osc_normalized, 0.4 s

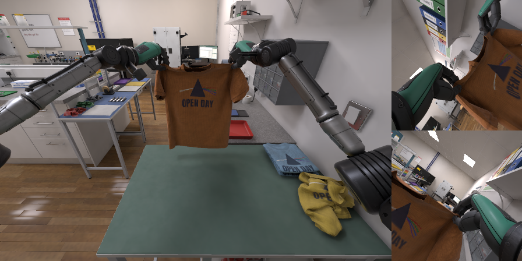R 748 -144 1343, 68 17 -71, 69 17 70, 0, tips 15 45 122, 23 57 126, 5 55 125, -12 50 122, -28 52 109. L 746 123 1339, 74 -24 -63, -40 59 -70, 0, tips 17 -46 121, 20 -60 126, 5 -57 125, -12 -53 121, -28 -55 109. Base. Head 0 30. Camera 102 -1 1448, 85 0 -52, 0 -100 0

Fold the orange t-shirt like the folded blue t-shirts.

[0.119, 0.132, -0.023, 0.000, 0.000, 0.000, 1.00, 0.000, 0.000, 0.000, 0.000, 0.000, 0.000, 0.000, 0.000, 0.000, 0.000, 0.000, 0.000, 0.000, 0.000, 0.000, 0.121, 0.126, -0.088, -0.036, 0.051, 0.112, 1.00, 0.000, 0.000, 0.000, 0.000, 0.000, 0.000, 0.000, 0.000, 0.000, 0.000, 0.000, 0.000, 0.000, 0.000, 0.000, 0.000, 0.000, 0.000, 0.000, 0.000]
